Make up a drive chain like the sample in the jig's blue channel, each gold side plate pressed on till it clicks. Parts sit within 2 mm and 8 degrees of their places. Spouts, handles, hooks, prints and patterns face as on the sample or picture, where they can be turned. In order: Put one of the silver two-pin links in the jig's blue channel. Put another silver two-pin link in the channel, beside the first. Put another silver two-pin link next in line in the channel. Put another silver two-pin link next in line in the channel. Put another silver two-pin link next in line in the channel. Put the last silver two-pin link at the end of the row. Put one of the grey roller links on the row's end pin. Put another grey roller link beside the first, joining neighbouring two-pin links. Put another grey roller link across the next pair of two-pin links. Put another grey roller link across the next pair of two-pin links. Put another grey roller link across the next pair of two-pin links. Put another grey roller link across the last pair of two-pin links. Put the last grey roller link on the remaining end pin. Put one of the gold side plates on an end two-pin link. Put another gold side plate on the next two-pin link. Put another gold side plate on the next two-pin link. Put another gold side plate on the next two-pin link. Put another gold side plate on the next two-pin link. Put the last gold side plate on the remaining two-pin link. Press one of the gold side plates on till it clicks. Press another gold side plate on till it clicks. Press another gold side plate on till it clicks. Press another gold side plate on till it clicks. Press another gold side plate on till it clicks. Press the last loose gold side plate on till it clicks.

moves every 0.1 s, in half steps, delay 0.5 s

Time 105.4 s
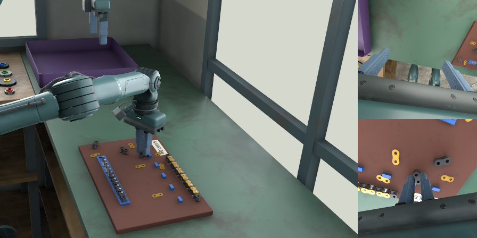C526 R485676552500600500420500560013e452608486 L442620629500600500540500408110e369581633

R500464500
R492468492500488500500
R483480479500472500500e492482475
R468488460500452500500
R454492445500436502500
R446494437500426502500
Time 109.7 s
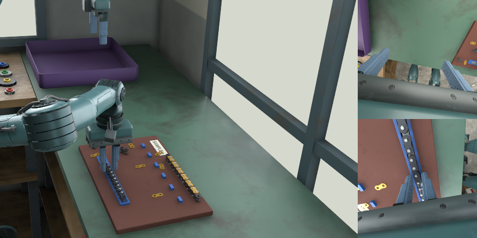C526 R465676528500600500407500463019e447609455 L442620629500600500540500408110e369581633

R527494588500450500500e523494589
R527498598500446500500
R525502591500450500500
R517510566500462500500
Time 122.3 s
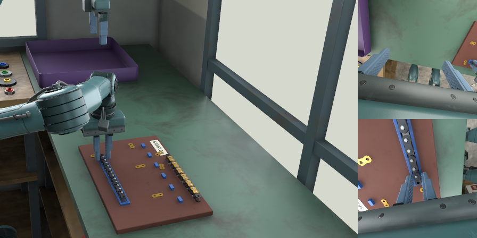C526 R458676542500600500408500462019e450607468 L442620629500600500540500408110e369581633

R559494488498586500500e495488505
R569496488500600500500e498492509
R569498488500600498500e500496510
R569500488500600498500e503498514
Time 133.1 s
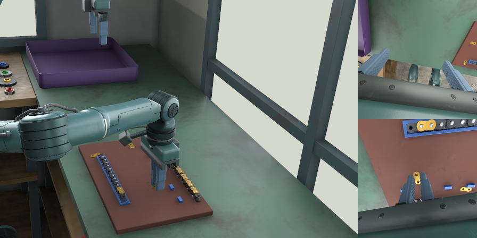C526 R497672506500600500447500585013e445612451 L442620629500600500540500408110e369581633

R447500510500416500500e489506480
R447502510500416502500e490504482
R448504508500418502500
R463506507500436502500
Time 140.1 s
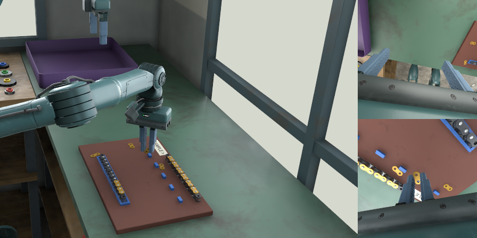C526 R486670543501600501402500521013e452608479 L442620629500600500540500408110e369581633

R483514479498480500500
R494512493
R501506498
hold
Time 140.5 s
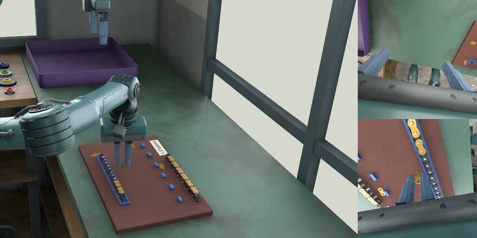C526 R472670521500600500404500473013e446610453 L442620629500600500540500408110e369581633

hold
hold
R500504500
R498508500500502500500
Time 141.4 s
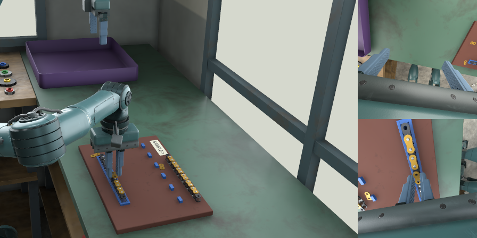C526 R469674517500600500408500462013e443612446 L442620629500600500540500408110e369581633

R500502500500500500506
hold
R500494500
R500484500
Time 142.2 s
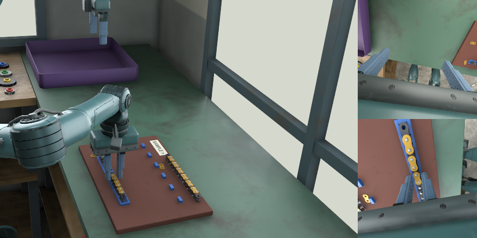C526 R469675517500600499407500462019e443613446 L442620629500600500540500408110e369581633

R518492623500498500500
R519496627500496500500e527484625
R520500629
R522504628
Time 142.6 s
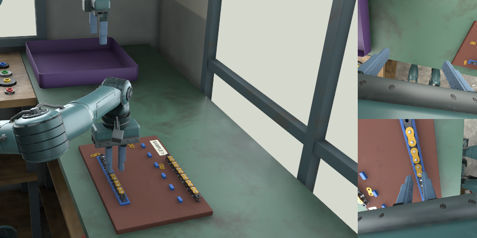C526 R470671521500600500408500462019e444611449 L442620629500600500540500408110e369581633

R516510605501498498500
R510512571
R506510536
hold
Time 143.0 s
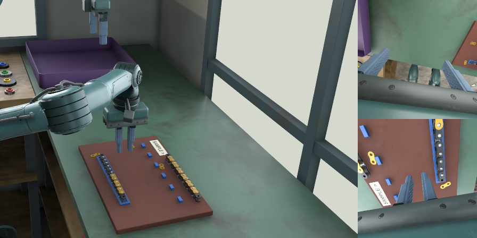C526 R473670546499600499408499460019e451608471 L442620629500600500540500408110e369581633

hold
hold
hold
R499512502
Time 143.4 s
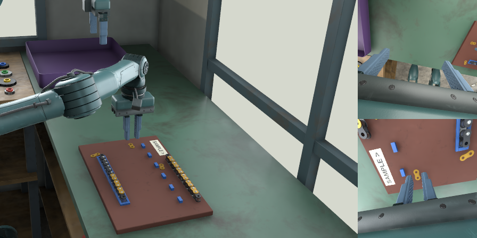C526 R476672565500600500409500459019e452610492 L442620629500600500540500408110e369581633

R497524503
R496530501
R500528500
R500522500
R500514500
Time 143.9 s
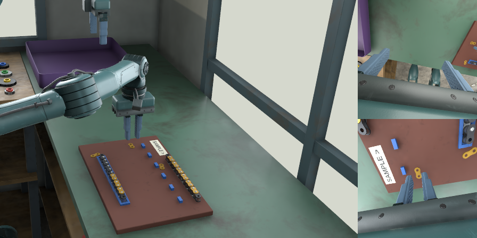C526 R476672566500600500409500459019e452610494 L442620629500600500540500408110e369581633

hold
hold
R500500500500498500481
hold
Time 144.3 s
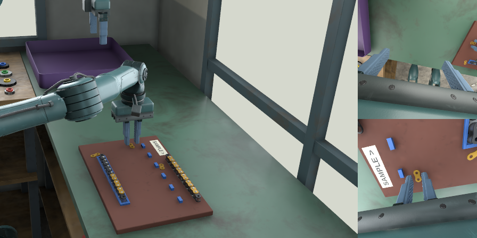C526 R476678566500600500409500459019e453613494 L442620629500600500540500408110e369581633

hold
R500502500
hold
hold
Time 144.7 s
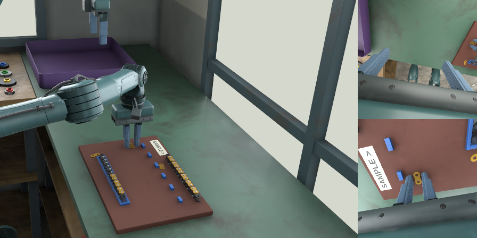C526 R476679566500600500409500459019e453613494 L442620629500600500540500408110e369581633

R500492500
R500480500
R500468500
R500466498
R497470486
R492478467500502502500
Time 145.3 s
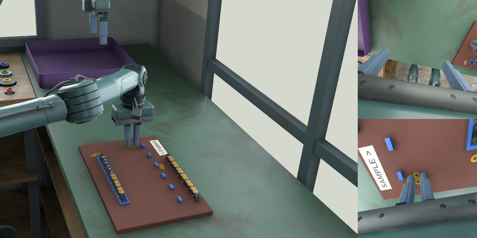C526 R476679566500600500409500458013e453613494 L442620629500600500540500408110e369581633

R485486434e497478433
R478490406500502500500e492478405
R475494391498502500500
R472498389499502502500
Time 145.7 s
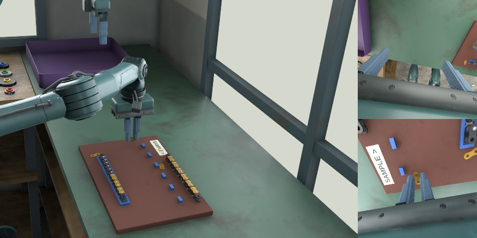C526 R475672565500600500409500458013e452611493 L442620629500600500540500408110e369581633

R472502389499504502500
R473504393
R481508418
R488514449
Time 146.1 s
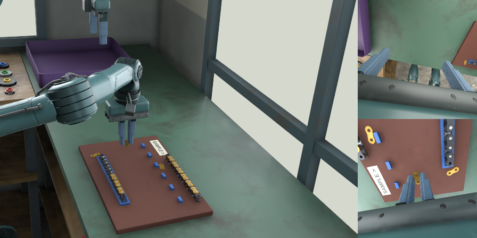C526 R472670551501600501409501459013e452607481 L442620629500600500540500408110e369581633

R495514477
R498510492
R500506500
hold
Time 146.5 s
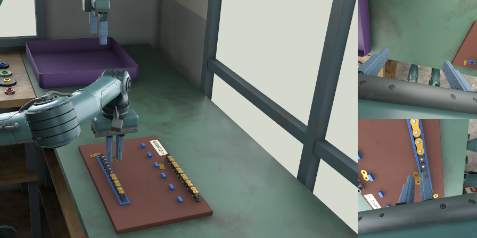C526 R467671527500600500408500461013e446609454 L442620629500600500540500408110e369581633

hold
hold
R500502500500502500500
R500506500
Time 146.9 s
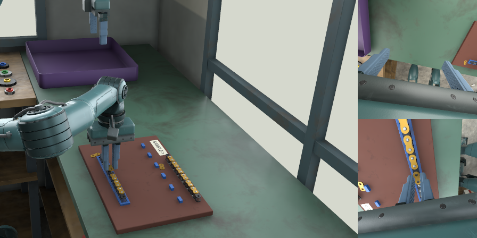C526 R466673524500600500408500461013e445611452 L442620629500600500540500408110e369581633

R500510500
R500512500
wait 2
R502502500500500500510
R502502500500500500506
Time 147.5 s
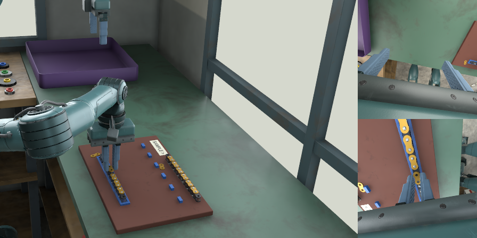C526 R466674524500600500408500462013e446611452 L442620629500600500540500408110e369581633

hold
hold
hold
R500492500
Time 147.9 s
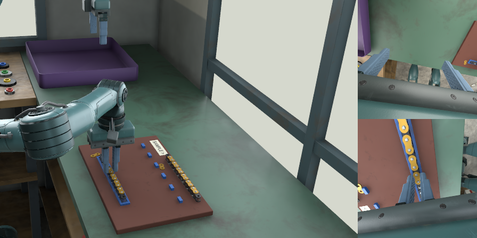C526 R466675524500600500408500462013e446611452 L442620629500600500540500408110e369581633

R500484500
R511480504
R529482510e504488516
R562486520e513490538
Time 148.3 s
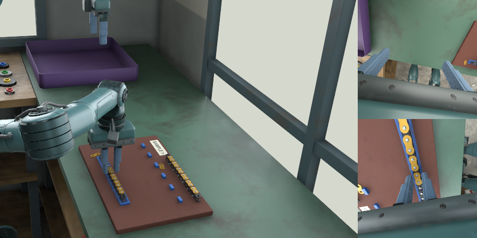C526 R466675524500600500408500462019e446612452 L442620629500600500540500408110e369581633

R598492533500502500500e524500560
R618498540e531508579
R623502541e529512590
R600508534
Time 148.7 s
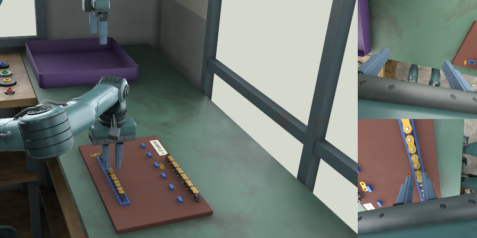C526 R468672524500600500408500462019e446611452 L442620629500600500540500408110e369581633

R569514523
R536512512
R515508505
hold
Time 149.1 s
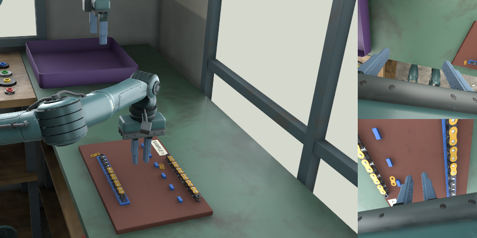C526 R491670533499600500407499463019e452611468 L442620629500600500540500408110e369581633

hold
hold
R496508501500502498500
R492518502
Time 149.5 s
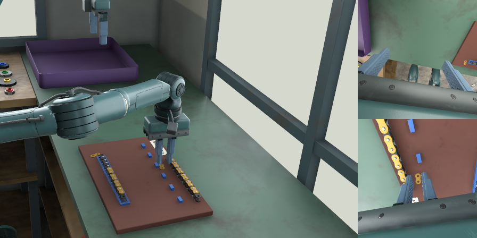C526 R500673536499600500407499463019e454614477 L442620629500600500540500408110e369581633

R494526501500502500500
R498526500
R500520500
R500514500
hold
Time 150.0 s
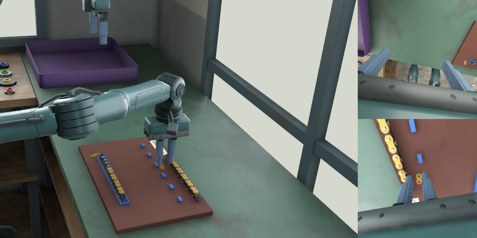C526 R500673536500600500407500463019e454614477 L442620629500600500540500408110e369581633

hold
R500500500500500500481
hold
hold
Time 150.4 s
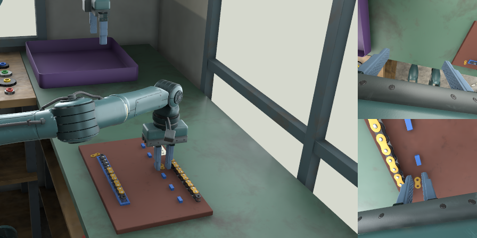C526 R500678536500600500407500464019e454616476 L442620629500600500540500408110e369581633

hold
hold
hold
R500490500
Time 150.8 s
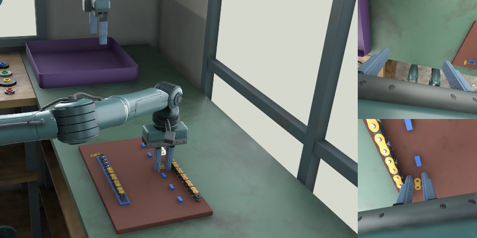C526 R500679536500600500407500464014e454616476 L442620629500600500540500408110e369581633

R500478500
R500466500
R496462499
R474470494
R452482487
R438498481
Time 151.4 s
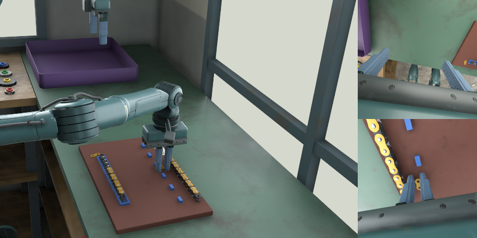C526 R500678536500600500407500464013e454616476 L442620629500600500540500408110e369581633

R441510483
R461526491e495500477
R485536497e501506494
R498536500e504512501
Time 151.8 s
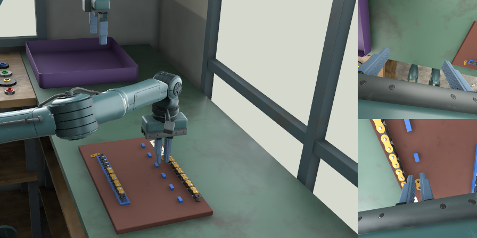C526 R498672536500600500407500464013e453613474 L442620629500600500540500408110e369581633

R500526500e502508500
R500512500
hold
R502500500
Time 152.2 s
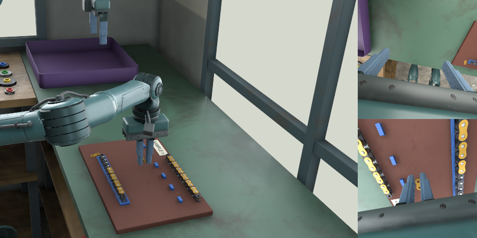C526 R486674532500600500407500464013e451612466 L442620629500600500540500408110e369581633

hold
R500500500500500500510
R500500500500500500507
hold
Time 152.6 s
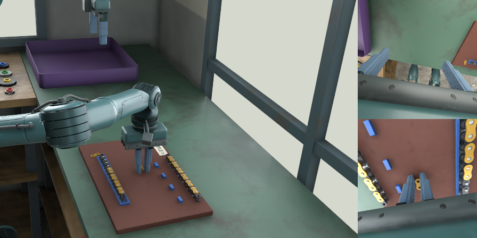C526 R486679532500600500407500464013e452613466 L442620629500600500540500408110e369581633

hold
R500498500
R500490500
R500480500
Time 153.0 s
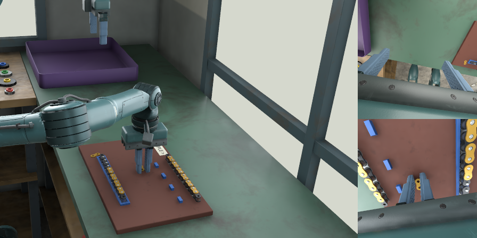C526 R486679532500600500407500464018e452613466 L442620629500600500540500408110e369581633

R500472500
R500468500500502500504
R497474507500510500500
R497484513500518500500
